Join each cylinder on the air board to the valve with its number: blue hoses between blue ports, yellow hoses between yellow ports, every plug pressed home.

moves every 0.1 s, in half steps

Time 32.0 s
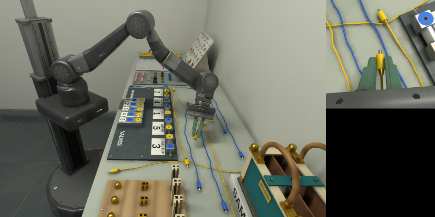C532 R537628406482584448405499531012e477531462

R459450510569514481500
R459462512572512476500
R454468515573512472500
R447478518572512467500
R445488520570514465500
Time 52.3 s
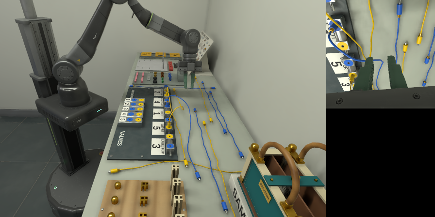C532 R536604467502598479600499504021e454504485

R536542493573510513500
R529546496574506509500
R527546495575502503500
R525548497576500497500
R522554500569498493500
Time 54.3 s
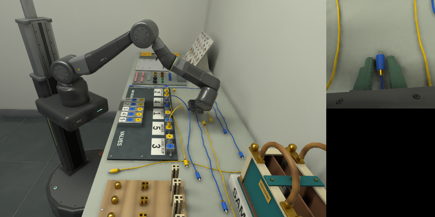C532 R549640476498570571600500503021e481539459

R496502499
hold
R498500500500500500478
hold
hold
hold
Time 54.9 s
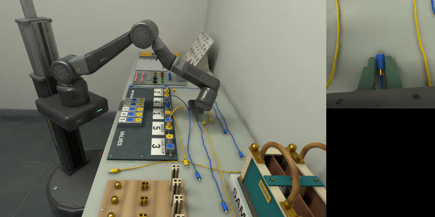C532 R549641476498570571600500503013e481539459

hold
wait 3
R494484499
R493462496498500500500
R484430491486500499500
R474412487469500500500
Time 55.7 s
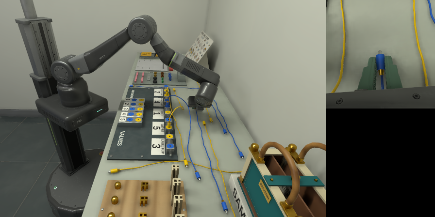C532 R548633475498573568600500503012e478533460

R472414486451500500500
R473430484436500502500
R475438483429498498500
R475440483428498494500
R469442480429496490500
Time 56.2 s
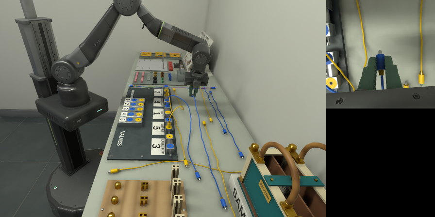C532 R541614471499598519600500503012e462510476

R466444477429494486500
R459446471430490484500
R452452466432486482500
R445468460436482481500
R437488459442476484500
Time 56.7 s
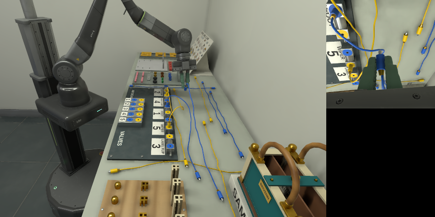C532 R529601463515590458598491516012e444497487

R437512459451472488500
R440530462461468492500
R448544465470466496500
R451558468480468500500
R454576466491476506500
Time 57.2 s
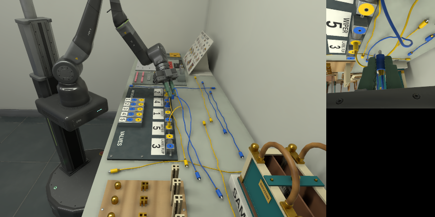C532 R514611453536570438589495546012e442495485

R459584461498486512500
R479568453
R498542449
R509518457
R510502471
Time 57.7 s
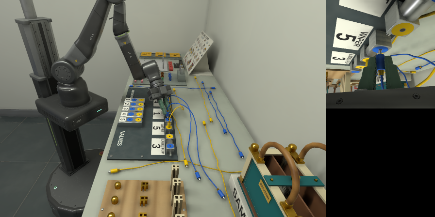C532 R510626441536571440586500551012e452502475

R507498487
hold
hold
hold
hold
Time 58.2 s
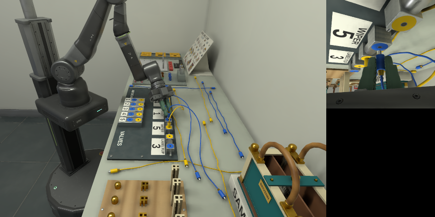C532 R511626440536571440586500551012e452502474

R498502502500498500500
R498506502498498500500
R498508502
R498508500500500500500
R498510500
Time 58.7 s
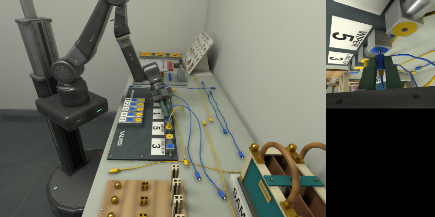C532 R511628440537571439585501552012e454503474

R498516500
R498522500
R498524498
R498526498
R499528496
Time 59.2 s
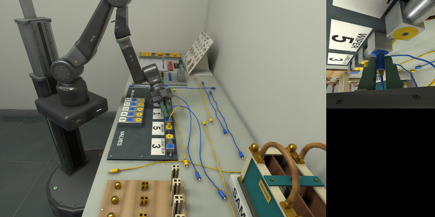C532 R511629440538569438585500552012e456505474

hold
R499528496
hold
hold
R498516498
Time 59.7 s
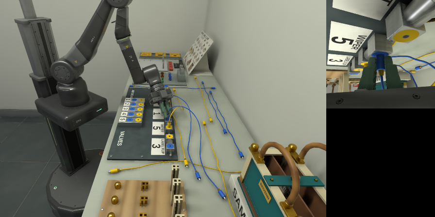C532 R511629440538569438585500552012e456505474

R498512498
R498514498
R498520498
R498524498
R499526496
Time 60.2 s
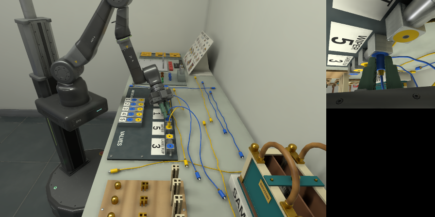C532 R511630440538569438585500552012e456505474

hold
R501526496
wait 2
R498514500504500503500
R498504502500498500500
R498498502
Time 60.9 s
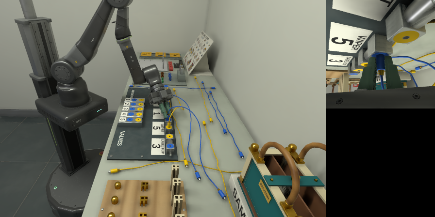C532 R511630440538568438585500552012e456505474

R498496502
R498494502
R498494502500500500500
hold
hold
R498494502500500500510
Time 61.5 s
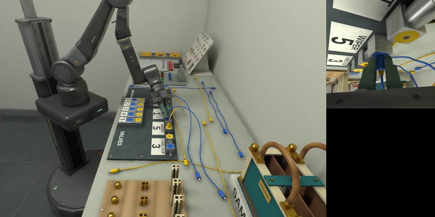C532 R511630440538569438585501553012e456505474

R498494502500500500509
hold
hold
R495492503
R489478512
